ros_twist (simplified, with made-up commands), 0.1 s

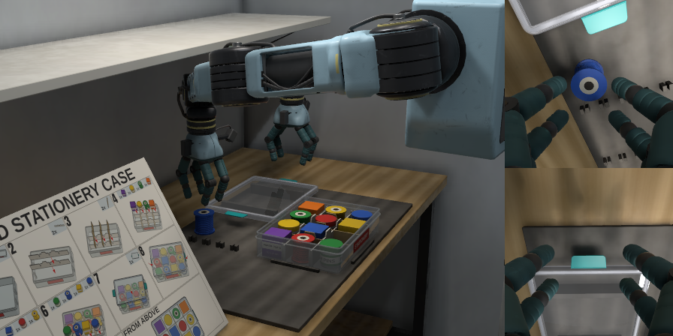R 570 -296 91, 0 0 -100, -99 -10 0, 61, tips 19 -39 131, 19 39 131, -19 39 131, -19 -39 131. L 575 52 95, 0 0 -100, -97 23 0, 39, tips 18 28 131, 19 -28 131, -19 -28 131, -19 28 131. Base. Camera -291 1129 580, 54 -79 -30, -83 -56 -1

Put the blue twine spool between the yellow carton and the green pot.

right_twist: {linear: {x: 0.000, y: 0.000, z: 0.000}, angular: {x: 0.00, y: 0.00, z: 0.00}}
right_gripper: {position: 0.061}
right_thumb: {thumb_x: 0.000, thumb_y: 0.000, thumb_z: 0.000}
right_index: {index_x: 0.000, index_y: 0.000, index_z: 0.000}
right_middle: {middle_x: 0.000, middle_y: 0.000, middle_z: 0.000}
right_ring: {ring_x: 0.000, ring_y: 0.000, ring_z: 0.000}
left_twist: {linear: {x: 0.001, y: -0.002, z: -0.082}, angular: {x: 0.00, y: 0.00, z: 0.00}}
left_gripper: {position: 0.040}
left_thumb: {thumb_x: 0.000, thumb_y: 0.000, thumb_z: 0.000}
left_index: {index_x: 0.000, index_y: 0.000, index_z: 0.000}
left_middle: {middle_x: 0.000, middle_y: 0.000, middle_z: 0.000}
left_ring: {ring_x: 0.000, ring_y: 0.000, ring_z: 0.000}
cmd_vel: {linear: {x: 0.000, y: 0.000}, angular: {z: 0.00}}
